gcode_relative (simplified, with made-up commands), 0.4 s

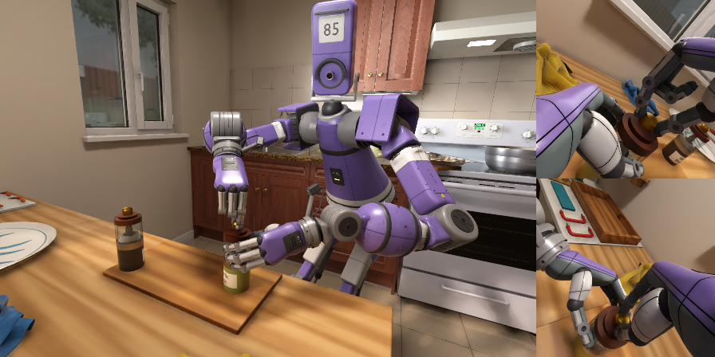R 584 134 164, 1 2 -100, 47 88 2, 6, tips 13 32 125, 18 61 126, 7 44 70, -10 42 62. L 583 138 114, 37 -86 -34, -92 -40 0, 51, tips 15 -12 124, 21 -77 125, 4 -79 125, -13 -77 121. Base. Camera 871 561 368, -64 -74 -21, -76 65 3

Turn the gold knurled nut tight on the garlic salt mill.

T1 G91 G1 X0.0 Y0.0 Z0.0 A0.0 B0.0 C0.0 S10.7
T1 M100 (thumb) -2.4 -23.1 5.6
T1 M100 (index) -3.8 21.4 5.7
T2 G91 G1 X0.0 Y0.0 Z0.0 A0.0 B0.0 C0.0 S36.1
